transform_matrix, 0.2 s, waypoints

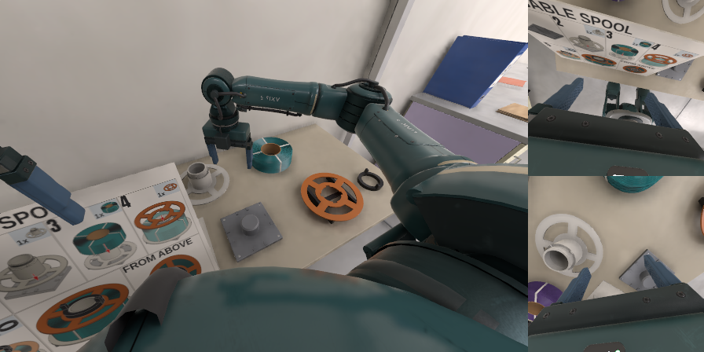R 493 -133 143, -1 0 -100, -62 -78 0, 95. L 300 169 315, 0 0 -100, 0 -100 0, 110. Base. Camera 101 -37 490, 62 -32 -72, -46 -89 0
right matrix: 0.783 -0.622 -0.007 0.493 -0.622 -0.783 0.002 -0.133 -0.007 0.002 -1.000 0.143; gripper: 0.095
left matrix: 1.000 0.000 -0.002 0.300 0.000 -1.000 0.001 0.169 -0.002 -0.001 -1.000 0.315; gripper: 0.110
base: 0.000 0.000 0.000

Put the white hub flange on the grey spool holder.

right matrix: 0.676 -0.737 -0.006 0.524 -0.737 -0.676 0.003 -0.101 -0.007 0.002 -1.000 0.135
left matrix: 1.000 0.000 -0.004 0.300 0.000 -1.000 0.001 0.170 -0.004 -0.001 -1.000 0.314
